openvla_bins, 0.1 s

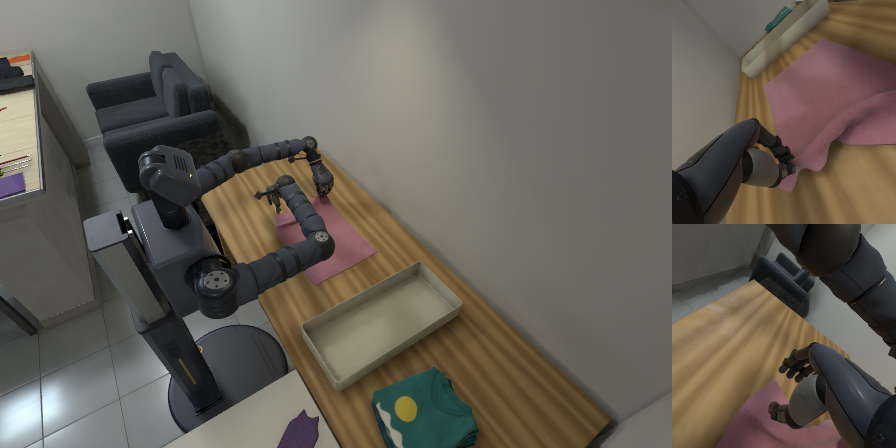R -254 -73 1509, -4 68 73, -49 -65 57, 45, tips 14 17 124, 22 76 126, 4 77 126, -13 77 122, -28 79 109. L -67 -133 1619, 0 72 69, -58 -56 59, 0, tips 16 -38 125, 22 -52 126, 8 -52 126, -13 -47 122, -28 -49 109. Base. Camera 1896, 0 -72 -69

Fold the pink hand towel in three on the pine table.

125 129 134 126 128 127 119 128 128 128 128 128 128 128 128 128 128 128 128 128 128 128 126 130 133 127 128 127 0 128 128 128 128 128 128 128 128 128 128 128 128 128 128 128 128 128 128
